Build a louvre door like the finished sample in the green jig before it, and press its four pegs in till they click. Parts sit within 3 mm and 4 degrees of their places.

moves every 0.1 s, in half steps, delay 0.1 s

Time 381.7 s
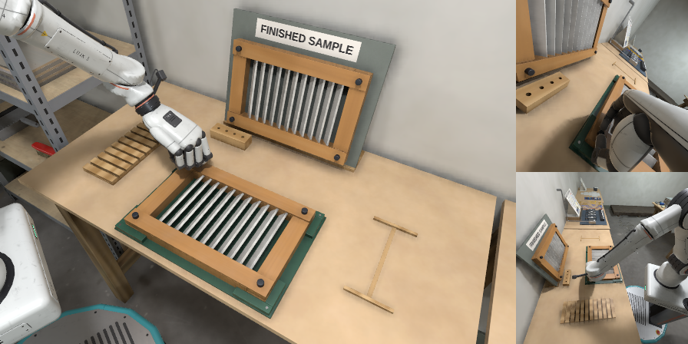C545 R452674429499600499590500457000t525550654i526581657m509561601r486557590l470556581e387537372

R499494498m500500496r500500496
R499494498m500500496r500501496l500501497
R499494498t501507497i501492496m500500496r499501496l500501497
R499494498i501491496m500500496r499501496l500501497
Rm500501497r499501496l500501497
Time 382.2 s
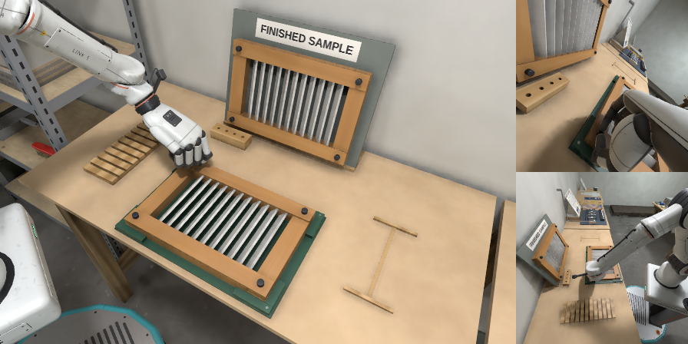C545 R452673429499600499590500457000t525550654i526581657m509561593r486558583l470558575e387536371

hold
R497496499t501507497m500502498r500502498l500501498
hold
hold
R499496498m500501499r499502499
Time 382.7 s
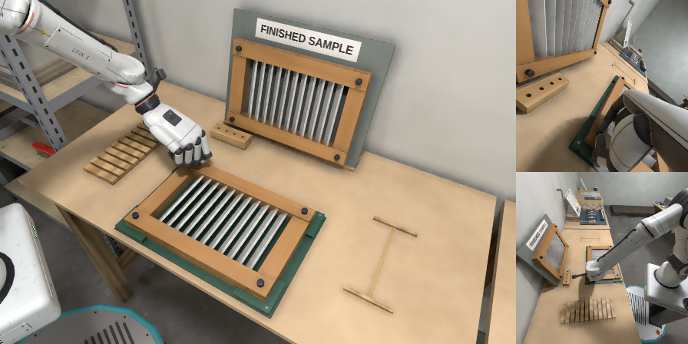C545 R452673429499600499590500457000t524550655i526580657m509564589r486561579l469560572e387536371

R499494498
R499492498
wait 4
Rt501503499i501496498
Rt499500500i500499500
Rt500499500i500501500
R499496498t500498500i500502500
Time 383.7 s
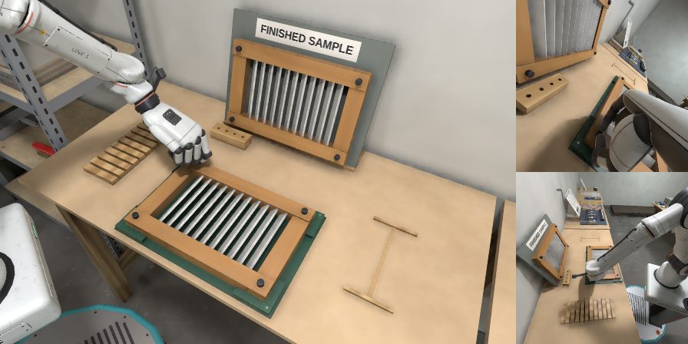C545 R452672429499600499590500457001t524551655i526581658m509564589r485561579l469560572e387536371

Rt501497500i500503500
Rt500498500i499504500m500499502r500499501l500499501
Rt500499500i499503499m500499508r500498506l501498505
Rt500501500i500501499m500497510r500498505l500498504
Rm500498510r500498509l501498507
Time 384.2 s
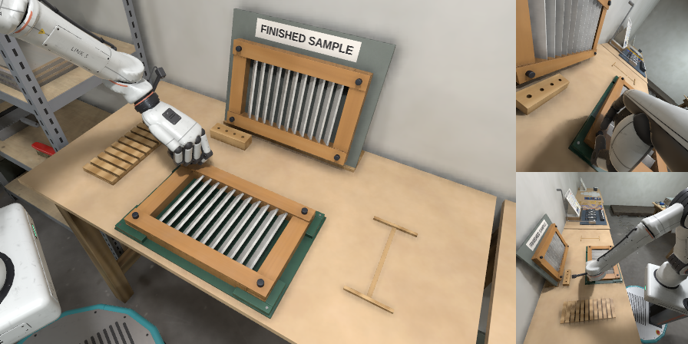C545 R452672429499600500590500457005t525548655i525585657m509563594r485559583l469558575e387536371

Rm500500507r500500506l500500505
Rm500501505r500501505l500501504
Rr500500503l501500502
Rm500500502
R499494498t500494500i499505500r500499502l501499501
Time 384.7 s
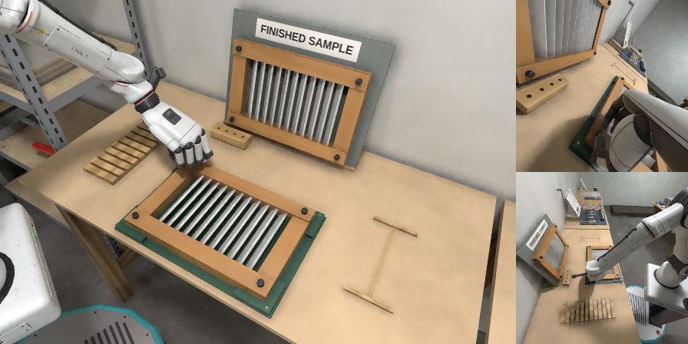C545 R452672429499600499590500457003t525549655i526585657m509562604r486558591l469557582e387536371

R499486498t499489500i498511500r500499502l500499502
R498472496t499485500i498515500
R496458493t494484510i497516510l501499501
R490444485t496489510i498510510l501499501
R480434474t496494508i499505507
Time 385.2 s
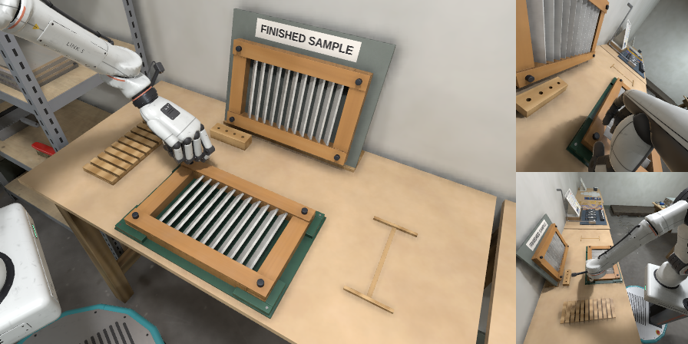C545 R451665429500600500590500457032t521530661i522605664m509562605r486557594l469556584e384532366

R468426464t499498502
R461422455
R458426449
R460434453t502499501
R468450463t502499501
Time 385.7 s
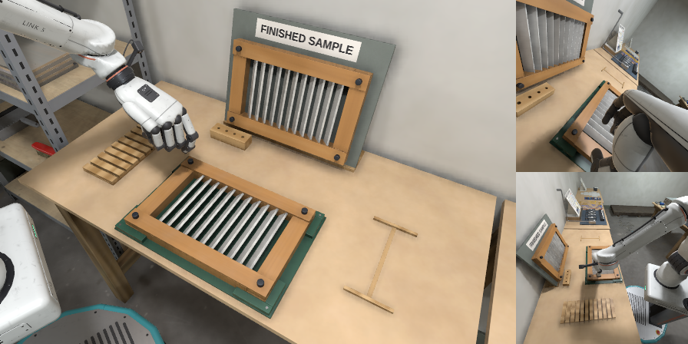C545 R442646419500600500590500457037t519526665i522607667m509562605r486557594l470555585e374523347

R480466474
R489480483
hold
hold
hold
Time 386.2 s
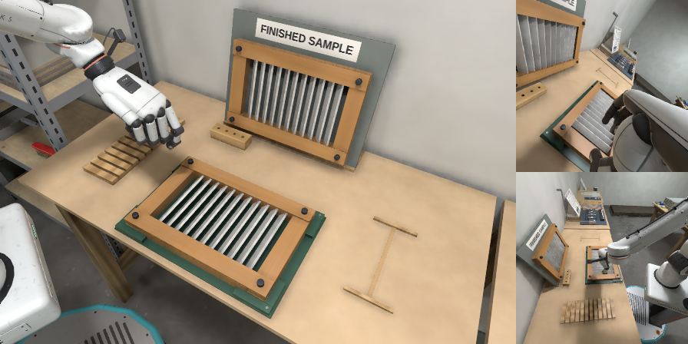C545 R438639414500600500590500457037t521526666i522607667m509562605r486557594l470555585e371521342

hold
hold
hold
hold
hold
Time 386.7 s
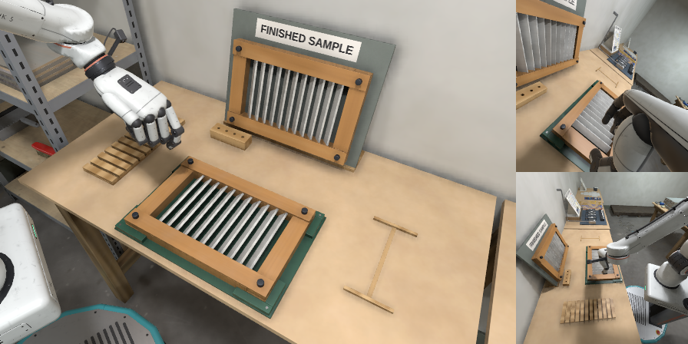C545 R438639414499600499590500457037t521526666i522607667m509562605r486557594l470555585e372521342

hold
R499498498
hold
hold
hold
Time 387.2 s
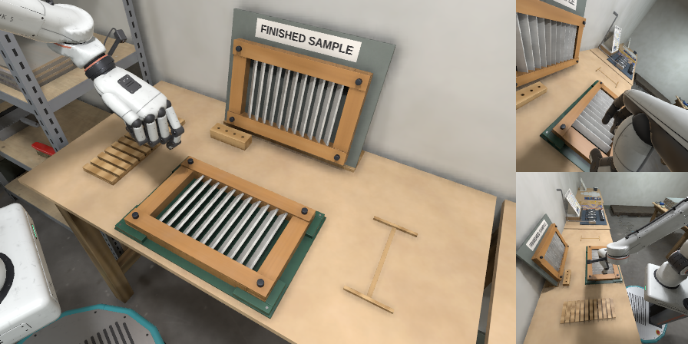C545 R438639414499600499590500457037t521526666i522607667m509562605r486557594l470555585e372521342

done
